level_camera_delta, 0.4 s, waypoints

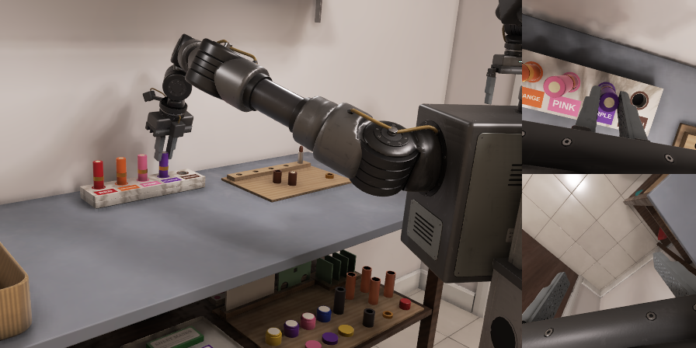R 692 196 1472, 0 100 0, -98 0 -17, 110. L -239 368 1366, -22 95 23, 73 0 68, 23. Base. Camera 460, 1 29 96, 100 -5 0

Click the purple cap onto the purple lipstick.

R497501503500500500500 L498512501498500498477 B500500500
